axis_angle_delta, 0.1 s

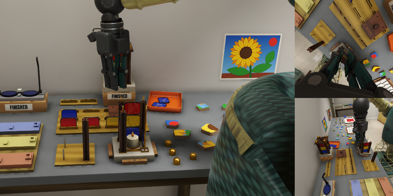R 623 269 994, -10 -5 -99, 50 -87 0, 17. Base. Camera -481 383 1426, 90 -17 -40, -17 -98 3

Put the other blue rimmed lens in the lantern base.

position: 4.0 3.0 -1.6; rotation: 0.01 -0.03 1.00 15.0
base: 0.0 0.0 0.0
